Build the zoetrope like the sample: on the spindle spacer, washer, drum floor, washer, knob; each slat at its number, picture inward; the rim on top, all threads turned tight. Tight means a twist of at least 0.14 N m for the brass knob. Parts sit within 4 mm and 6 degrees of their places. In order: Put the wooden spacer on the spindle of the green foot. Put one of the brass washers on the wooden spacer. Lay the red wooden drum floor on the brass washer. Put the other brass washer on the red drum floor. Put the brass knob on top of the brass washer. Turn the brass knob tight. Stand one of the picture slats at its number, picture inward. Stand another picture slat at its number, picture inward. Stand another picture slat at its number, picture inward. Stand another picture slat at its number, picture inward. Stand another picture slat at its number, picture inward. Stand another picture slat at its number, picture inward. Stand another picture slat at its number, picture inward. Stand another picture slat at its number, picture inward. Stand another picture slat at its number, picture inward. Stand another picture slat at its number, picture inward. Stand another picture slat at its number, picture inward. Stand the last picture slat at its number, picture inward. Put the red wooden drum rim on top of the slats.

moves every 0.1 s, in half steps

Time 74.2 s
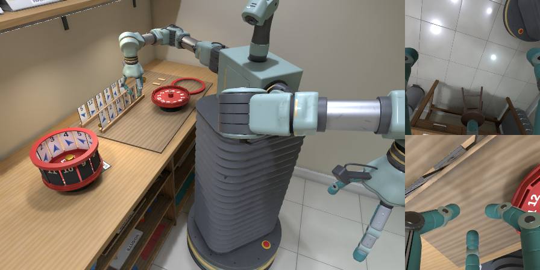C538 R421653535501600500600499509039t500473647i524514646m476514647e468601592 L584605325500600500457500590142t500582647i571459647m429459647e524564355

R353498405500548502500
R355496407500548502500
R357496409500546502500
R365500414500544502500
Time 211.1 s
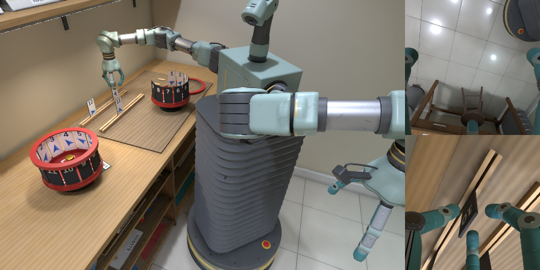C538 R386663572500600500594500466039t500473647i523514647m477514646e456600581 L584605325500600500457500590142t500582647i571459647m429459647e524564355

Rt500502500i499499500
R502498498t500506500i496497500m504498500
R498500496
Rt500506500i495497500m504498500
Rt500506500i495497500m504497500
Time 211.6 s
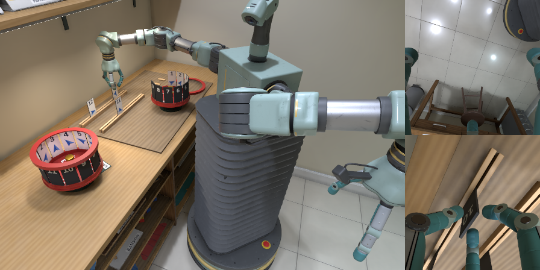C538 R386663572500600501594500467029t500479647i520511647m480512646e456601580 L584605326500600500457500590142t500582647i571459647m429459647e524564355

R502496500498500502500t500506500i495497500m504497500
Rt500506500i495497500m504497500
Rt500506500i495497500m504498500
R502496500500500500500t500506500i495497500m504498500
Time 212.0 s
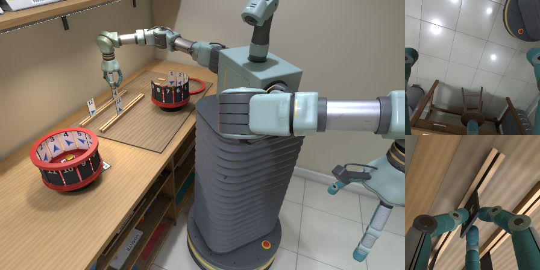C538 R386663572500600500594500466015t500487647i514508647m485509647e456601581 L584605325500600500457500590142t500582647i571459647m429459647e524564355

Rt500506500i495497500m504498500
Ri495497499m504498500
Rt500500499i500499499m504497500
R504492500m505497500
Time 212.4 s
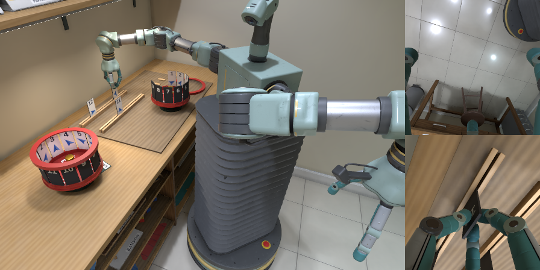C538 R386663572500600500594500467008t500490648i510507647m489507647e456601580 L584605325500600500457500590142t500582647i571459647m429459647e524564355

R504482500m505496500
R506466499m505496499
R516440497502496500500t500505498i496497498m504497497
R531414493504492498500t500511494i488493493m511493492
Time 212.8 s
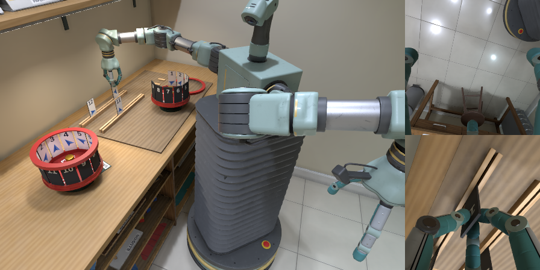C538 R386659572500600500594500467006t500488647i511506646m493505647e457599581 L584605326500600500457500590142t500582647i571459647m429459647e524564355

R557392485506486495500t500517491i482490489m516489488
R584384478507480493500t500517491i483489488m517488487
R618398471509474491500
R645422462509472489500
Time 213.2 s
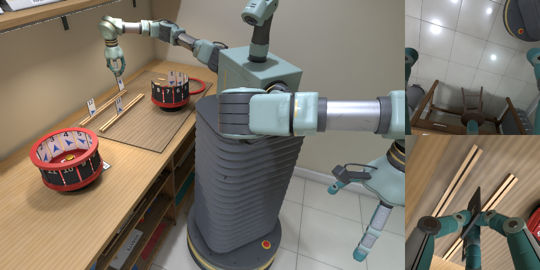C538 R397643569502600504597499476000t500490646i506505644m495505645e463594587 L584605325500600500457500590142t500582647i571459647m429459647e524564355

R663452459509472487500
R669476456509472487500
R655496461507476487500
R633510465507480489500
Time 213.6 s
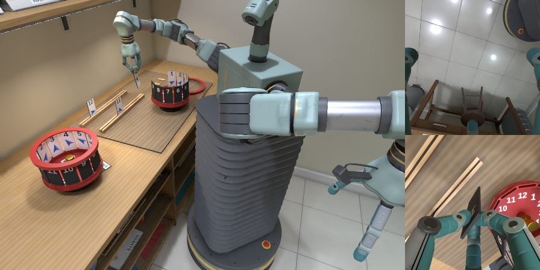C538 R422637562507599509599494491000t500490646i506505644m495505645e474597596 L584605325500600500457500590142t500582647i571459647m429459647e524564355

R594522477503486492500
R559526484
R531522493
hold
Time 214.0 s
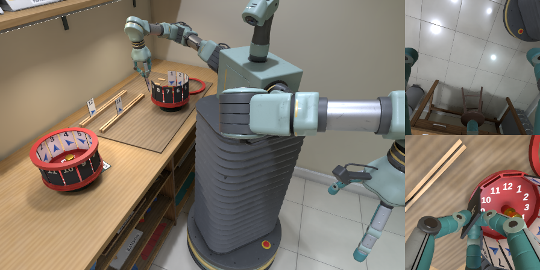C538 R434641559509599512600491496000t500490646i506505644m495505645e478600599 L584605325500600500457500590142t500582647i571459647m429459647e524564355

R508504499500500498500
hold
hold
hold
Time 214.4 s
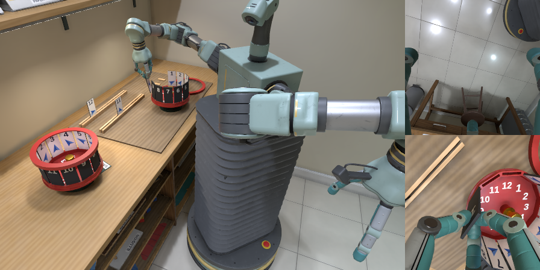C538 R434642559510599512599490496000t500490646i506505644m495505645e478601599 L584605325500600500457500590142t500582647i571459647m429459647e524564355

R506500503497500508500
R513502505494500517500
R518504504494500517500
R522504502
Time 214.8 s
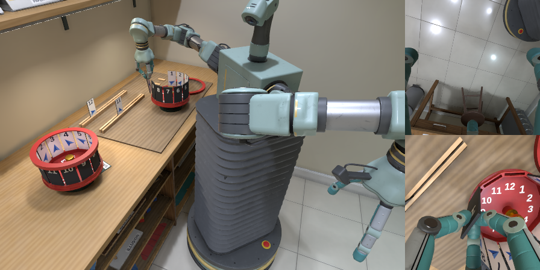C538 R435642559504599509600496497000t500490646i506505644m495505645e482603601 L584605325500600500457500590142t500582647i571459647m429459647e524564355

R520506500
R516506501
R512508499
R512506499500498500500
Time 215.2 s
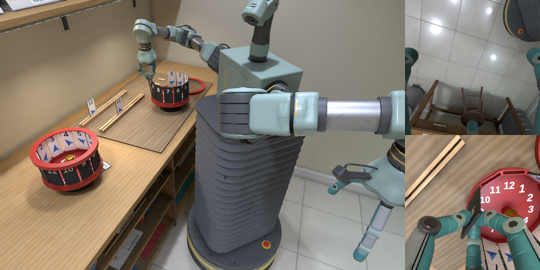C538 R438644559502600509600498497000t500490646i506505644m495505645e484605602 L584605325500600500457500590142t500582647i571459647m429459647e524564355

R510504497498494500500
R510502495496490502500
R508502495492488505500
R508502497488484505500
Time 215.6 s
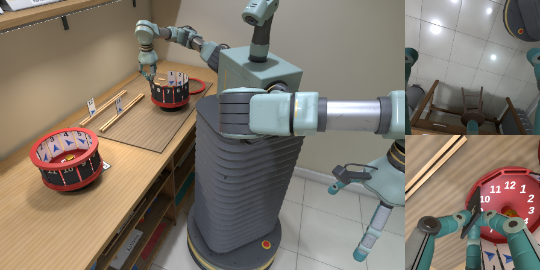C538 R439645559501600506600499502000t500490646i506505644m495505645e486606603 L584605325500600500457500590142t500582647i571459647m429459647e524564355

R510506497484480505500
R512508495482474506500
R515512485485464507500
R516512474486454505500
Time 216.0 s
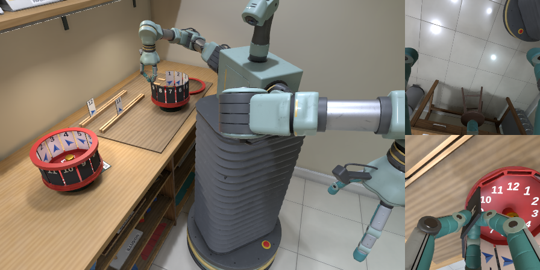C538 R440647557497600498599503517000t500490646i506505644m495505645e490609604 L584605325500600500457500590142t500582647i571459647m429459647e524564355

R517510466492448505500e502510500
R517508464494448503500
R515502468498454502500
R514500475498464500500
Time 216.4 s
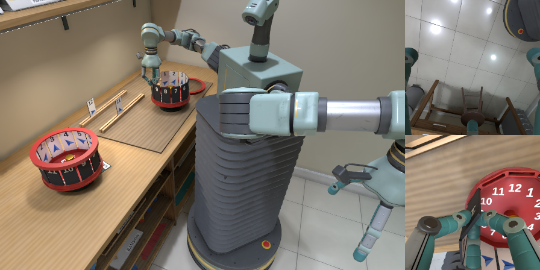C538 R442648552497600494590506542000t500490646i506505644m495505645e490610604 L584605325500600500457500590142t500582647i571459647m429459647e524564355

R511498485500476500500
hold
hold
hold
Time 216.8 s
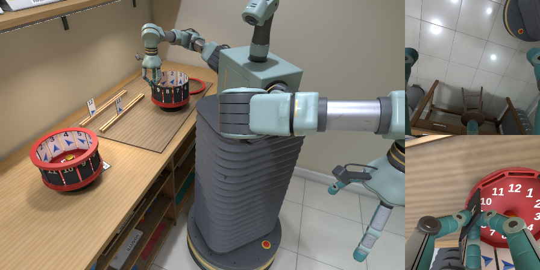C538 R443648550497600494587505549000t500490646i506505644m495505645e489610604 L584605325500600500457500590142t500582647i571459647m429459647e524564355

hold
hold
R502498500
hold
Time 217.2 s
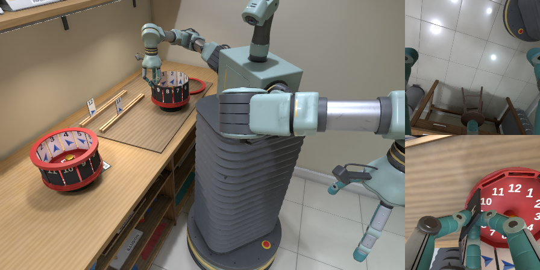C538 R443648550497600494587505549000t500490646i506505644m495505645e489610604 L584605325500600500457500590142t500582647i571459647m429459647e524564355

Rt500509495i491494494m509493493
Rt500501500i499499500m501499500
Rt500499500i501501500m499501500
Rt500498500i502501500m498501500
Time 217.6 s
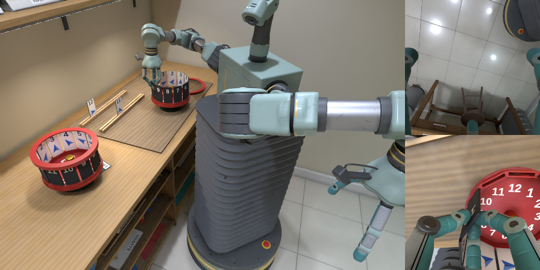C538 R443648550497600494587505549004t500488647i508506645m494506646e489610604 L584605325500600500457500590142t500582647i571459647m429459647e524564355

R502490500t500497499i503501499m497501499
R502478500t500493499i506503500m493503500
R502456500t500485500i515507502m485507501
R500430498500502500500i513506502m486507501
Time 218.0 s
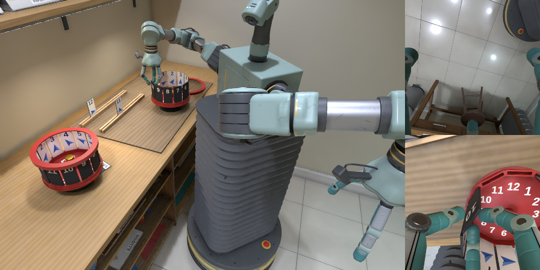C538 R443645550497600494587505549026t500477647i517511646m484511646e489609604 L584605325500600500457500590142t500582647i571459647m429459647e524564355

R487418493500508500500
R464422483500518498500t500498500i504502500m495502500
R433442468502532496500i502501500
R397466451502548496500
